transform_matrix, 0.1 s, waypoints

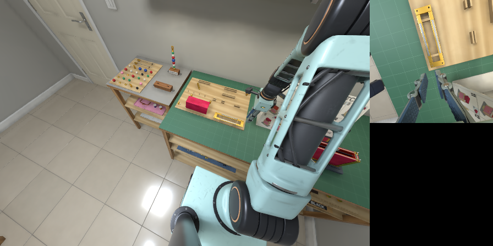R 497 -20 124, 0 0 -100, 100 2 0, 22. Base. Camera -18 163 720, 48 21 -85, 40 -91 0
matrix: -0.017 1.000 0.000 0.497 1.000 0.017 -0.003 -0.020 -0.003 0.000 -1.000 0.124; gripper: 0.022
base: 0.000 0.000 0.000

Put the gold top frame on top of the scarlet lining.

matrix: -0.016 1.000 -0.005 0.493 1.000 0.016 0.004 0.043 0.004 -0.005 -1.000 0.107
